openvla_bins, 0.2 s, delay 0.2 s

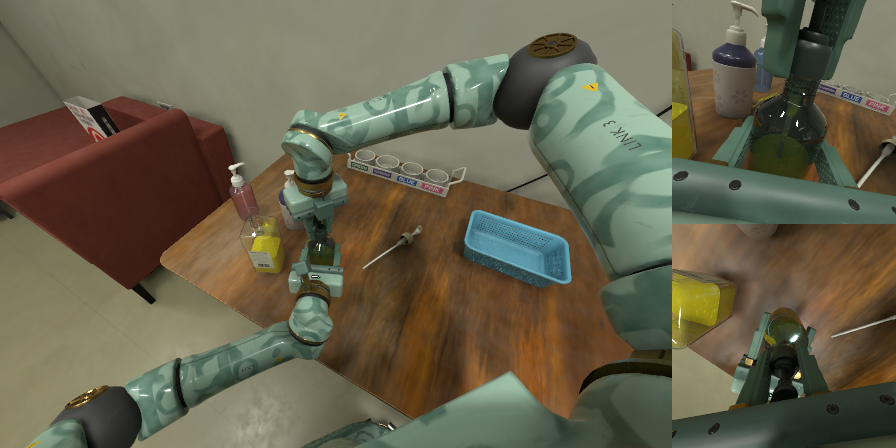R -37 14 531, 1 68 73, 89 -35 31, 29. L -33 59 597, 8 -64 77, 100 8 -5, 62. Base. Head -20 48. Camera 555, 0 -67 -74

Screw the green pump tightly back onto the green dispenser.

129 128 128 128 128 128 56 128 128 128 128 128 128 132 128 128 128 128 128
